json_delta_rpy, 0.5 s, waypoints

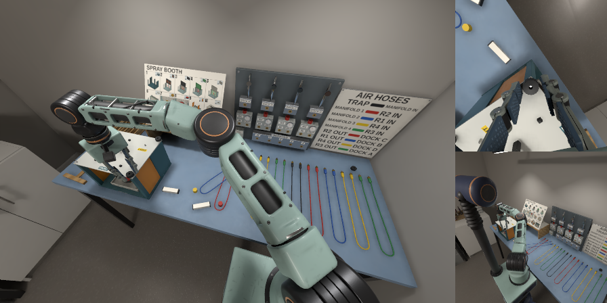R 233 607 214, 0 -1 -100, -94 35 0, 35. Base. Head 15 49. Camera -4 156 728, 64 18 -75, 27 -96 0

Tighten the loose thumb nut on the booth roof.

{"arm": {"position": {"x": 0.1, "y": 0.1, "z": -0.1}, "rotation": {"roll": 0.1, "pitch": 0.0, "yaw": -0.4}, "grip": 0.09}, "base": {"forward": -0.2, "left": 0.0, "turn_left": 0.0}}
